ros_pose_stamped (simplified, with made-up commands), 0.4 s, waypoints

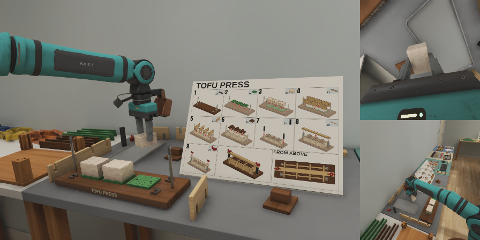R 741 -89 933, 0 1 -100, 14 99 1, 42. Base. Camera 126 -773 1185, 75 63 -22, 63 -77 -7
pose: {position: {x: 0.7406, y: -0.0886, z: 0.9330}, orientation: {x: 0.070, y: 0.998, z: 0.004, w: 0.002}}
gripper: {position: 0.0422}
base: {forward: 0.0000, left: 0.0000, turn_left: 0.000}

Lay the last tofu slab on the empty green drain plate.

pose: {position: {x: 0.6838, y: -0.1428, z: 0.9514}, orientation: {x: -0.231, y: 0.973, z: 0.003, w: 0.002}}
gripper: {position: 0.0408}
base: {forward: 0.0000, left: -0.0001, turn_left: 0.000}
